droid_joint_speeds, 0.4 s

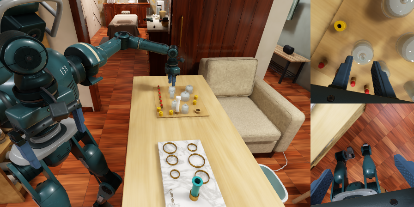R joints 124 42 -88 114 -57 101 -104, 341 -142 331, 0 0 -100, 0 -100 0, 110. L joints 73 103 -85 81 94 -77 33, 268 674 86, 1 3 -100, 82 -58 -1, 34. Torso joints 419. Base. Camera 667 -290 637, -39 72 -57, 88 48 0

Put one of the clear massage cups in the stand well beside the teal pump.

[0.00, 0.00, 0.00, 0.00, 0.00, 0.00, 0.00, 0.00, -0.03, -0.07, -0.06, -0.10, 0.03, 0.09, -0.04, 0.69, 0.000, 0.000, 0.000, 0.000]
